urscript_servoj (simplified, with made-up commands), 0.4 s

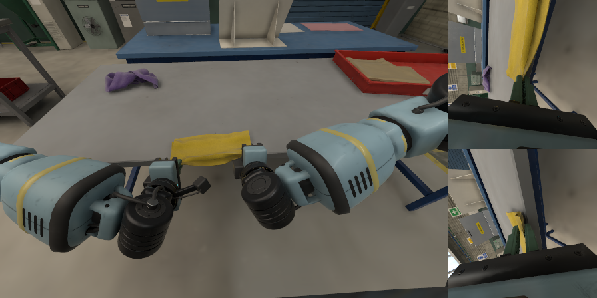R joints 134 23 -118 131 -158 93 29, 529 -82 19, 89 1 -46, -46 -1 -89, 12. L joints 126 31 -114 137 14 -98 23, 503 111 12, 89 -1 -46, -46 1 -89, 3. Torso joints 275. Base. Head -3 48. Camera 232 -4 373, 67 -3 -74, -5 -100 0
right: servoj([2.3408, 0.4033, -2.0630, 2.2797, -2.7602, 1.6201, 0.4987])
right: rq_move(227)
left: servoj([2.1957, 0.5400, -1.9879, 2.3969, 0.2425, -1.7077, 0.3948])
left: rq_move(248)
set_torso([0.275])
set_base([0.000, 0.000, 0.0000])
set_head([-0.0520, 0.8398])

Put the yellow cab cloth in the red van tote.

right: rq_move(243)
left: rq_move(244)
set_base([0.000, 0.000, -0.0002])
